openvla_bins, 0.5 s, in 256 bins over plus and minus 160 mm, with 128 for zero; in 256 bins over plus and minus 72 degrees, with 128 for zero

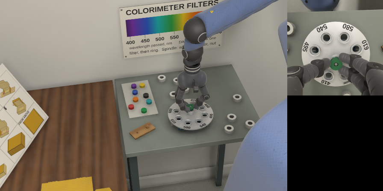R 191 39 1713, 5 77 64, -100 7 0, 15, tips 0 -21 176, 15 17 177, -15 18 178. Camera 1226, -5 -77 -64

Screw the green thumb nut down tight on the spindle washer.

128 129 127 131 180 171 1 128 128 128 128 128 128 128 128 128
